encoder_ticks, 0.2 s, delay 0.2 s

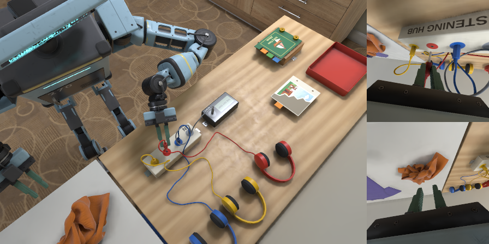R joints 149 65 -98 136 -101 71 -124, 478 -219 200, 55 20 -81, -34 94 0, 25. L joints 90 61 -65 140 30 -67 60, 511 180 107, 76 -30 -57, 36 93 -1, 13. Torso joints 304. Base. Camera 874 49 902, -43 25 -86, 54 84 -3
3741,2783,931,3593,901,2853,632,25,3074,2737,1311,3640,2395,1290,2736,13,304,0,0,2048

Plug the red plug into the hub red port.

3742,2783,932,3593,901,2853,632,25,3060,2734,1304,3636,2373,1294,2735,0,304,0,0,2048
